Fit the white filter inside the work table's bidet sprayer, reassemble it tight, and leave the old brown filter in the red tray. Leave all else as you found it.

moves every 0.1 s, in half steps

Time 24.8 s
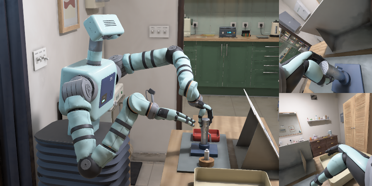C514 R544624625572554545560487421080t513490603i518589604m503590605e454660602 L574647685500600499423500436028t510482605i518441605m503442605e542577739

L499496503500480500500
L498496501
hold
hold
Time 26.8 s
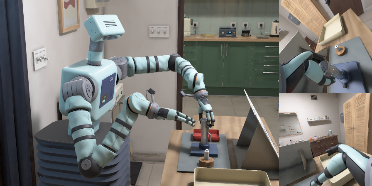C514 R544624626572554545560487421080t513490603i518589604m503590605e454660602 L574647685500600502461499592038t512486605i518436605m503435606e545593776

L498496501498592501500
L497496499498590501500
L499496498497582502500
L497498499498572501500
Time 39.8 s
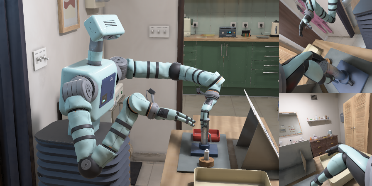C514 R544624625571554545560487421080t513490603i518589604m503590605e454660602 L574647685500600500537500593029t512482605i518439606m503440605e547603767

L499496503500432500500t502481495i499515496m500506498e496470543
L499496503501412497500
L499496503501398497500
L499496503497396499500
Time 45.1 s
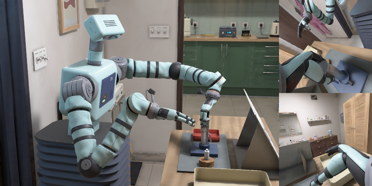C514 R544624625572554545560487421080t513490603i518589604m503590605e454660602 L574647685500600500543500590031t513483605i518439606m503440606e547602765

L499496503500472500500t501492498i500506499m500502499
L499498503500450500500t501485496i500510497m501504498
L501498502500432500500t502480495i499513497m501506498e495470541
L499496503499414498500
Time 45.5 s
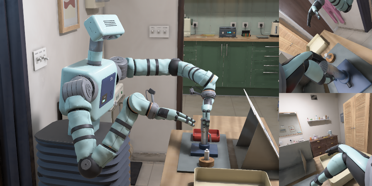C514 R544624626572554545560487421080t513490603i518589604m503590605e454660602 L574647685500600501502499600029t513482605i518439606m504440605e546598772

L499496503499400498500t502481495i499513497
L498496501499396498500
L498496501499398498500m500506498
L498496501497396499500
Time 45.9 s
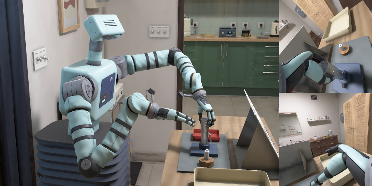C514 R544624626572554545560487421080t513490603i518589604m503590605e454660602 L574647685500600501432499573029t513481605i519439606m504441605e545585774

L500496500500392500500
L500496500500392500500
L500496500501392497500
L500496500502392499500e489464391
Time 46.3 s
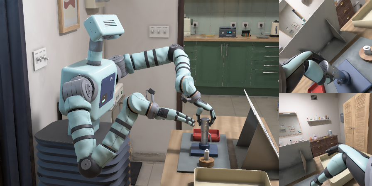C514 R544624626572554545560486421080t513490603i518589604m503590605e454660602 L574647685499600499400499500029t512482605i518441606m504441605e545578759

L500496500502394499500
L500496500503406498500
L500494500503424498500t505480495i499511497m500504499
L498494501502444499500
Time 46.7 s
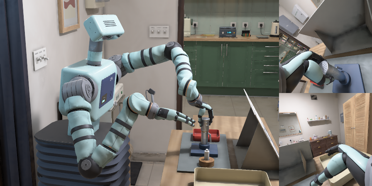C514 R544624625572554545560487421080t513490603i518589604m503590605e454660602 L574647685501600500420501440029t511483604i518441605m503441605e541572739

L499496503501460502500
L499496503501478502500
hold
Lt506479495
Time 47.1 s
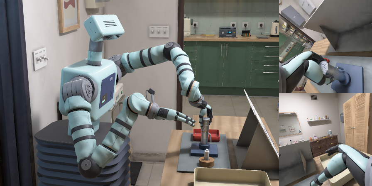C514 R544624625572554545560487421080t513490603i518589604m503590605e454660602 L574647685500600500429500430029t512483605i518441605m503441605e539572734

hold
Lt505483496i499509498m500504499
Lt501494499i500503499m500501500
L498496501500504500500t499500500i500499500m500499500
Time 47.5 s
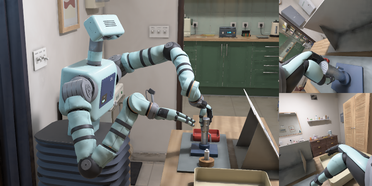C514 R544624625572554545560487421080t513490603i518589604m503590605e454660602 L574647685501600500429501430030t512484605i518440605m503441605e539572734

L498496501500510500500t499501500i500499500m500499500
L498496501501518502500t500501500i500498500m500498500
L498498501501538502500t500502500i500498500m500497500
L498498504500558500500t500503500i500497500m500496500
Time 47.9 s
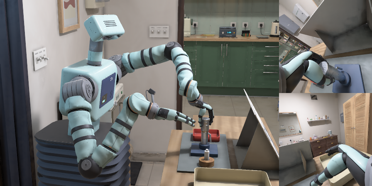C514 R544625625571554545560487421080t513490603i518589604m503590605e454660602 L574647684500600501415501447035t511486605i518438605m503438605e540572737

L498496504500574500500t500503500
L498496504499586503500t501501500i500497500
L498498504499590503500t501499500
L498498504500590500500i500499500
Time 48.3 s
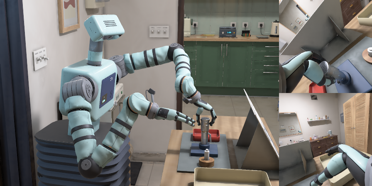C514 R544624625571554545560487421080t513490603i518589604m503590605e454660602 L574647685500600501400500509039t512487605i518435605m503436605e545577755

L498498501498590501500
L498498501498592501500
L499498503498592501500
L499498503498592501500
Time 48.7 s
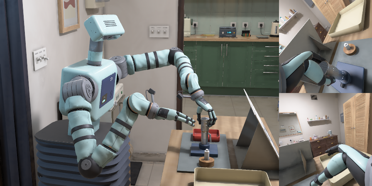C514 R544624626571554545560487421080t513490603i518589604m503590605e454660602 L574647685500600501429499571038t512486605i518435605m503436605e545584771

L499498503498592501500
L499498503498590501500
L500496500499590503500
L500496500499590503500
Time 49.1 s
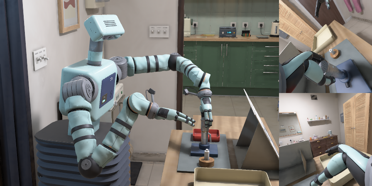C514 R544624626571554545560487421080t513490603i518589604m503590605e454660602 L574647685501600502490498600038t512486605i518435605m503436605e546592775

L497498499497584502500
L497498499497572502500
L497498499498556501500
L496498500500540500500
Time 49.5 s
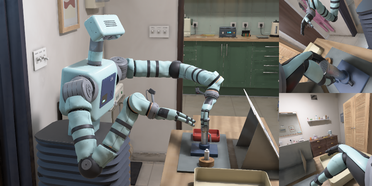C514 R544624626571554545560487421080t513490603i518589604m503590605e454660602 L574647685500600500539500592038t512486605i518435605m503436605e547601768

L496496500502520499500
hold
L498496501500500500500
L499498503
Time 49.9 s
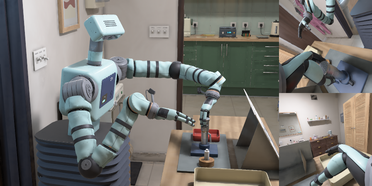C514 R544624626572554545560487421080t513490603i518589604m503590605e454660602 L574647685500600500544500590038t512486605i518435605m503436605e547601765

hold
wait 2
Lt501494500i500505500m501505500
hold
L497496502500498500500t500494500i500506500m500505500
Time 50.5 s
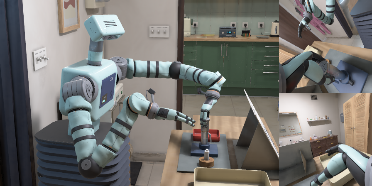C514 R544624625572554545560487421080t513490603i518589604m503590605e454660602 L574647685500600500544500590032t513483605i518438606m504439605e547601765

L497496502500496500500t500499500i500501500m500505500
L498496501500486500500t501494499i499504499m500502499
L498498501500472500500t502484496i499510497m500504498e497488518
L499498503500452500500t503475492i499516495m500506497
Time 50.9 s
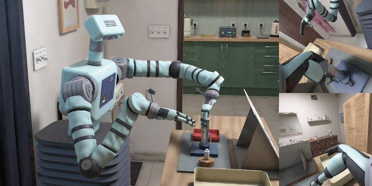C514 R544624625572554545560487421080t513490603i518589604m503590605e454660602 L574647684500600500533500594029t512482605i518439605m504440605e547600768

L499496503500432500500t503474492i499516496m500507498
L499496503502414499500i499517496m500508498
L498496501501402497500
L498496501499398498500
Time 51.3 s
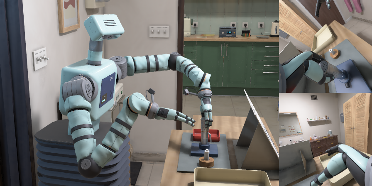C514 R544624626572554545560486421080t513490603i518589604m503590605e454660602 L574647685501600502472498596027t513481605i517439605m503441605e545589775

L498496501497398499500i500517495
L498496501499396498500
L498496501499394498500
L500496500499392498500e500468417
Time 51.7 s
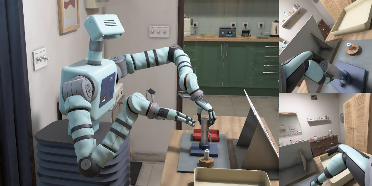C514 R544624626572554545560487421080t513490603i518589604m503590605e454660602 L574647685500600500413500548027t512481605i519440605m503441605e545580767

L500496500502392499500
L500494500502394499500
L500494500502394499500e479468391
L500492500503406498500
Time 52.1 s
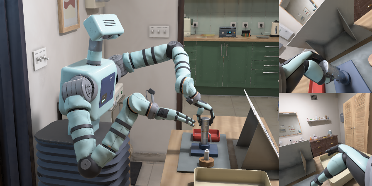C514 R544624625572554545560487421080t513490603i518589604m503590605e454660602 L574647685500600499404499471028t511481605i519441605m503442605e542572746

L500490500503424498500
L498492501503444501500
L497492502501460502500
L497494502500478500500
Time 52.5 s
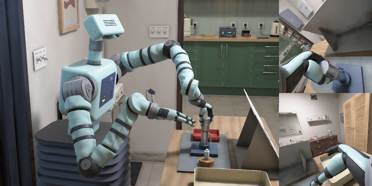C514 R544625625571554545560487421080t513490603i518589604m503590605e454660602 L574646685500600500427500431027t512481605i518440605m503442605e538570734

hold
hold
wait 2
Ri499500500m500496500
Ri498500500m500476497
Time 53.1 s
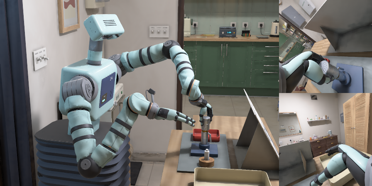C514 R544624625572554545560487421080t513490603i518589604m503589605e454660602 L574645684500600500429500429027t512481605i518440605m503442605e538570733

Ri496500500m501455480
Ri496500500m501454466
Rm501471461
Rm501489475
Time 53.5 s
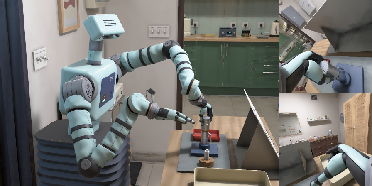C514 R544624625572554545560487421061t513490603i514588604m504539575e454660602 L574645684500600500429500430027t512481605i518440605m503442605e538570733

hold
Rm500499496
R499496506t500502501i500498501m500500498 L498496504
R508498516498494501500t500507501i500492501 L498492504t504474492
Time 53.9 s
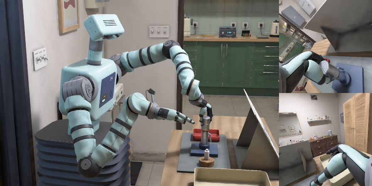C514 R544624626572554545560487421059t513490603i513587604m505537563e454660602 L574645684500600500429500430027t512481605i518440605m503442605e538570733

R517498532499486503500t500511501i500488501 L498486504
R530498552499478506500t500512501i500488500 L497476502
R543500568498470508500i500489500 L497462502
R548500576498464508500t500507499i500490500 L497446502
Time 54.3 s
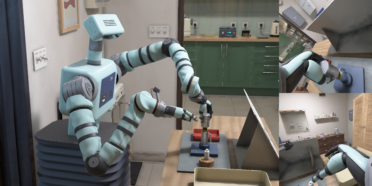C514 R550625636561557555572489431039t513503606i513573605m505537562e462657603 L574641685500600500429500430027t513481605i518440605m503442605e537567734

R549500578498464508500t500504498i500495500 L497436507
R549500578498464508500t500507499i500496500 L504438528500504500500
R548500581498464508500t500501500i500496500 L513446558500508500500
R548500581498464508500t501515499i501482497m500500498 L522462583500510500500
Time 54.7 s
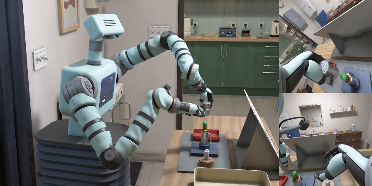C514 R561626653541561568588493454030t513508604i513566606m505537562e476652605 L575628690500600500427500432027t513481605i518440605m503442605e536559742

R551500581499464510500t500503500i500499500m500499500 L526478597500514500500
R550504580498466508500t500503500i499500500m500500501e565474535 L526486602501514502500e510506607
R545512576498468508500i499509501m500500501e556480540 L526486602501514502500
R529530562500478504500 L526486602500514500500
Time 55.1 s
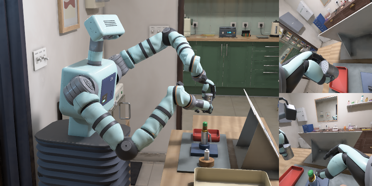C514 R571629671517564574598499478024t513513605i513563605m505537562e489646612 L581625712500600500420500440027t513481605i518440605m503442605e537558765

R513546544500490500500 L525484600500514500500
R504544528 L524484598502514499500
R501530516 L524484598502514499500
R500516507 L524486598503514501500
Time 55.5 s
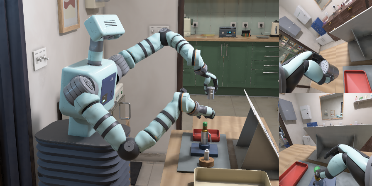C514 R573638678514565575598499483025t513513605i513566605m505537562e489649617 L587622734500600500414500450027t513481605i518440605m503442605e533561788

R498504501 L525488596503514501500
L520488577500512500500
L512490554500508500500
L505494527
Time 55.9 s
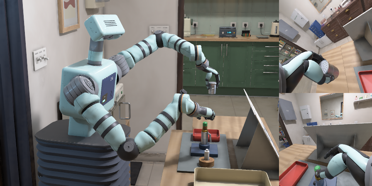C514 R573639678514565575598499482026t513513605i513566605m505537562e489650618 L592620752500600500409500457027t513481605i518440605m503442605e526565801

hold
hold
hold
hold
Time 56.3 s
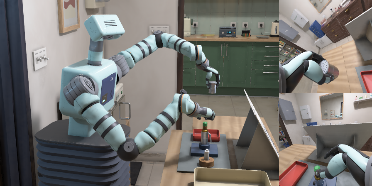C514 R573639678514565575598499482026t513513605i513566605m505537562e489650618 L593620752500600500409500458027t513481605i518440605m503442605e526565802

hold
R496494500 L496496498
R494494499 L495494496
hold
hold
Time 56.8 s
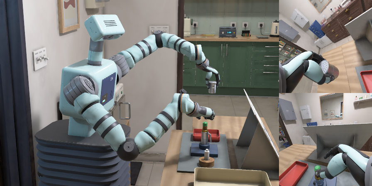C514 R573638678514565575598499482026t513513605i513566605m505537562e489650617 L592620752500600500409500458027t513481605i518440605m503442605e526565802

R497496499
hold
R498498501t500504500i500496500
R498502504t500508499i501493499
R497508507t500501500i500499500
R499516513t500505499i500495499
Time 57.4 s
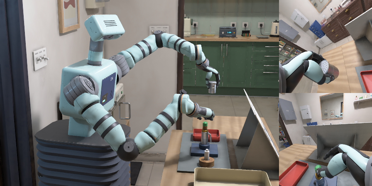C514 R573639679514565575598499482018t513518604i513561605m505537562e488650618 L592620752500600500409500458027t513481605i518440605m503442605e526565802

R501522516501500502500t501514497i501486497m500500498
R501522516t500501500i500499500m500500501
R500520514t499497501i499504501m500500501
R499516513m500500501
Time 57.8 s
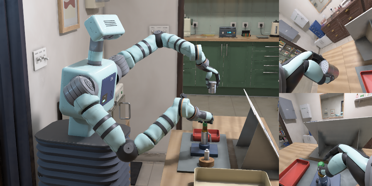C514 R574645683513564575598500483013t513521604i513558605m505536562e488653621 L592620752500600500409500458027t513481605i518440605m503442605e526565802

R497510507
R497502502t500498500i500501500
hold
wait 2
Rt500504500i500496500
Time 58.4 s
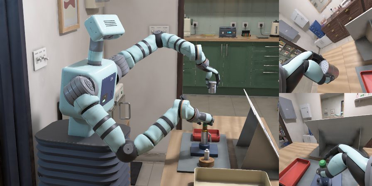C514 R574646684513564575598500482019t513517604i513561605m505537562e487653622 L592620752500600500409500458027t513481605i518440605m503442605e526565802

Rt500505500i500495500
Rt500505500
Rt500504500i500495500
Rt500504500i500495500
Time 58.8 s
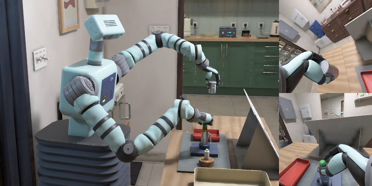C514 R574646684513564575598500482010t513523604i513556605m505536562e487653622 L592620752500600500409500458027t513481605i518440605m503442605e526565802

Rt500504500i500495500
Rt500504500i500495500
Rt500504499i500495499
Rt501510497i502489496m500500498
Rt502516495i503484494m500500497
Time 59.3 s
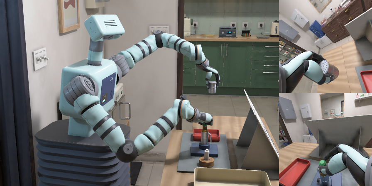C514 R574646684513564575598500482008t513524605i513553606m505537562e487653622 L592620752500600500409500458027t513481605i518440605m503442605e526565802

hold
R497492499t501517495i502485495m500500497
R497482499m500500497
R499470498
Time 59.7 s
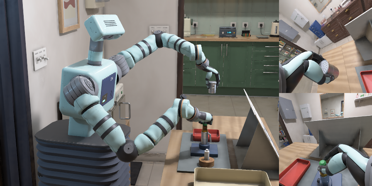C514 R574645684513564575598500482007t513525604i513552605m505537558e488653622 L592620752500600500409500458027t513481605i518440605m503442605e526565802

R497466488500502500500
R493480455500506500500i503484494m500500497
R490498421500510500500
R488510406500514500500
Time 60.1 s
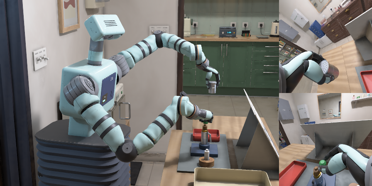C514 R573642675516565575598501478006t512525604i513552605m505537555e486651616 L592620752500600500409500458027t513481605i518440605m503442605e526565802

R489518403502514499500m500500498
R490522405500514500500e456514468
R491526414500512500500
R493536436500510500500t502516494m500501499
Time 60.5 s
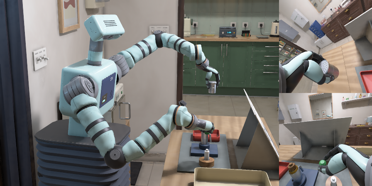C514 R572647654524564573595500468006t512525604i514552605m505537553e476654608 L592620752500600500409500458027t513481605i518440605m503442605e526565802

R495542458
R497534481
R497522495
R497510499500502500500
